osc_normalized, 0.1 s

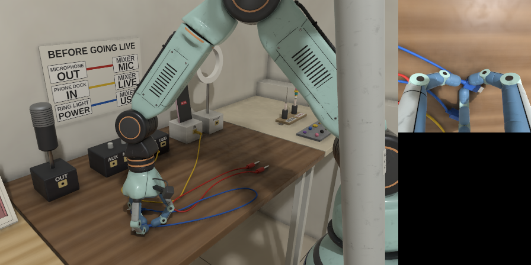R 336 257 3, -14 7 -99, 52 85 -1, 17, tips 0 -16 132, 15 7 132, -14 8 132. Base. Camera -166 620 493, 63 -68 -38, -73 -68 0

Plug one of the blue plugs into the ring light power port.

[-0.003, 0.001, -0.008, -0.037, -0.068, 0.000, 0.81, 0.000, 0.000, 0.000, 0.000, 0.000, 0.000, 0.000, 0.000, 0.000, 0.000, 0.000, 0.000]
